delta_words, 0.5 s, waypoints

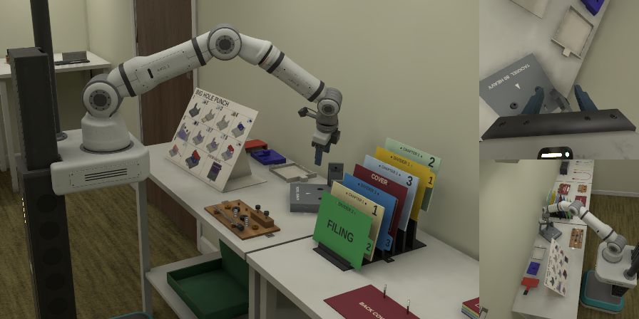R 275 711 1999, -1 92 39, 48 -34 81, 61. Base. Camera 850, 0 34 94, 100 0 0

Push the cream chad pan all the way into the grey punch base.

R left 28 down 6 away 13 tipnear 5 ccw 33 tipright 10 close 5 B500500500
